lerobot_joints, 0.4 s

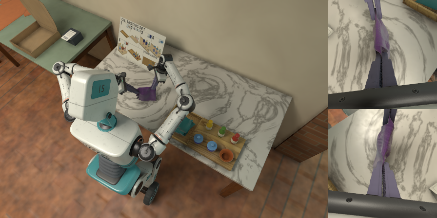R joints 108 17 -98 68 -50 90 -79, 476 -15 129, -25 30 -92, 76 65 0, 4. L joints 108 52 -88 133 -90 66 35, 399 74 124, 36 -41 -84, -76 -65 -1, 2. Torso joints 225. Base. Camera -157 -509 1246, 40 28 -87, 47 -88 -6
{"right_j1.pos": 108.0, "right_j2.pos": 16.7, "right_j3.pos": -97.9, "right_j4.pos": 68.2, "right_j5.pos": -50.4, "right_j6.pos": 89.7, "right_j7.pos": -78.9, "right_grip.pos": 3, "left_j1.pos": 107.8, "left_j2.pos": 52.2, "left_j3.pos": -88.2, "left_j4.pos": 133.0, "left_j5.pos": -89.7, "left_j6.pos": 66.4, "left_j7.pos": 35.0, "left_grip.pos": 2, "t1.pos": 225.0, "forward.pos": 0.0, "left.pos": 0.0, "turn_left.pos": 0.0}

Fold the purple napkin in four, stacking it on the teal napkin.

{"right_j1.pos": 108.0, "right_j2.pos": 16.8, "right_j3.pos": -98.0, "right_j4.pos": 68.2, "right_j5.pos": -50.6, "right_j6.pos": 89.7, "right_j7.pos": -78.9, "right_grip.pos": 4, "left_j1.pos": 108.8, "left_j2.pos": 52.1, "left_j3.pos": -87.8, "left_j4.pos": 132.8, "left_j5.pos": -88.3, "left_j6.pos": 66.8, "left_j7.pos": 34.9, "left_grip.pos": 0, "t1.pos": 225.3, "forward.pos": -0.2, "left.pos": 0.0, "turn_left.pos": 0.0}
